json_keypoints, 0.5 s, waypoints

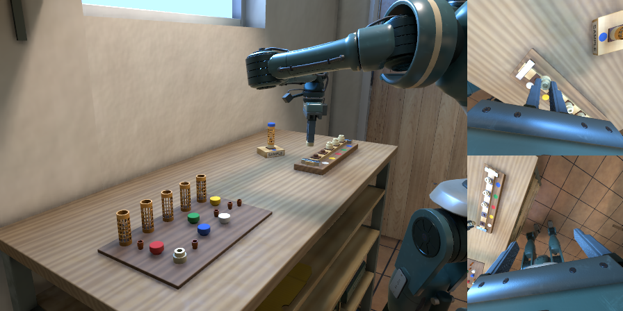R 399 -120 377, 0 0 -100, 0 -100 0, 110. L 439 287 99, 0 0 -100, 98 -17 0, 17. Base. Camera -690 648 392, 95 -9 -29, -10 -100 0
{"right": {"points": [399.0, -120.5, 496.7, 399.3, -55.5, 376.7, 399.0, -185.5, 376.7]}, "left": {"points": [438.4, 286.9, 218.8, 457.3, 284.0, 98.8, 420.4, 290.4, 98.7]}, "base": [0.0, 0.0, 0.000]}

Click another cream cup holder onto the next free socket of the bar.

{"right": {"points": [399.0, -120.7, 496.7, 399.2, -55.6, 376.8, 398.9, -185.6, 376.6]}, "left": {"points": [466.0, 233.3, 203.7, 483.8, 229.4, 83.8, 449.4, 235.8, 83.6]}, "base": [-0.2, 0.0, 0.000]}
